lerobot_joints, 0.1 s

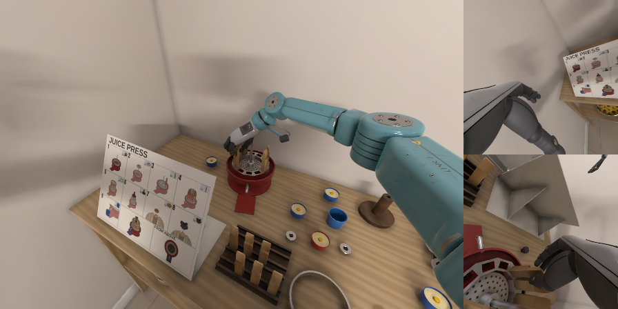R joints 91 37 -93 53 126 -55 -94, 650 -240 1023, 41 0 -91, 2 100 1, 19, tips 15 30 125, 21 64 126, 4 63 126. L joints 82 69 -30 111 79 -107 31, 430 387 1268, 0 0 -100, -100 0 0, 96, tips 15 12 123, 21 -106 124, 4 -106 125. Torso joints 359. Base. Head -20 37. Camera 133 -30 1429, 75 -27 -60, -34 -94 0
{"right_j1.pos": 90.8, "right_j2.pos": 36.5, "right_j3.pos": -92.9, "right_j4.pos": 53.2, "right_j5.pos": 126.4, "right_j6.pos": -55.2, "right_j7.pos": -93.7, "right_grip.pos": 19, "right_thumb_x.pos": 14.7, "right_thumb_y.pos": 30.0, "right_thumb_z.pos": 124.9, "right_index_x.pos": 21.0, "right_index_y.pos": 63.7, "right_index_z.pos": 125.8, "right_middle_x.pos": 4.3, "right_middle_y.pos": 63.3, "right_middle_z.pos": 125.6, "left_j1.pos": 82.3, "left_j2.pos": 69.1, "left_j3.pos": -29.8, "left_j4.pos": 110.7, "left_j5.pos": 79.0, "left_j6.pos": -106.6, "left_j7.pos": 31.3, "left_grip.pos": 100, "left_thumb_x.pos": 15.2, "left_thumb_y.pos": 12.0, "left_thumb_z.pos": 123.1, "left_index_x.pos": 21.2, "left_index_y.pos": -105.7, "left_index_z.pos": 124.2, "left_middle_x.pos": 4.1, "left_middle_y.pos": -106.2, "left_middle_z.pos": 125.3, "t1.pos": 358.6, "forward.pos": 0.0, "left.pos": 0.0, "turn_left.pos": 0.0, "pan.pos": -20.0, "tilt.pos": 37.2}

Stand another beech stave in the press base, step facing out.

{"right_j1.pos": 92.0, "right_j2.pos": 36.9, "right_j3.pos": -92.7, "right_j4.pos": 53.8, "right_j5.pos": 125.9, "right_j6.pos": -56.1, "right_j7.pos": -92.6, "right_grip.pos": 19, "right_thumb_x.pos": 14.4, "right_thumb_y.pos": 30.7, "right_thumb_z.pos": 124.9, "right_index_x.pos": 20.9, "right_index_y.pos": 63.8, "right_index_z.pos": 125.8, "right_middle_x.pos": 4.3, "right_middle_y.pos": 63.1, "right_middle_z.pos": 125.6, "left_j1.pos": 82.3, "left_j2.pos": 69.1, "left_j3.pos": -29.8, "left_j4.pos": 110.8, "left_j5.pos": 79.0, "left_j6.pos": -106.6, "left_j7.pos": 31.3, "left_grip.pos": 100, "left_thumb_x.pos": 15.2, "left_thumb_y.pos": 12.0, "left_thumb_z.pos": 123.1, "left_index_x.pos": 21.2, "left_index_y.pos": -105.7, "left_index_z.pos": 124.2, "left_middle_x.pos": 4.1, "left_middle_y.pos": -106.2, "left_middle_z.pos": 125.3, "t1.pos": 358.6, "forward.pos": -0.1, "left.pos": -0.1, "turn_left.pos": 0.0, "pan.pos": -20.0, "tilt.pos": 37.2}
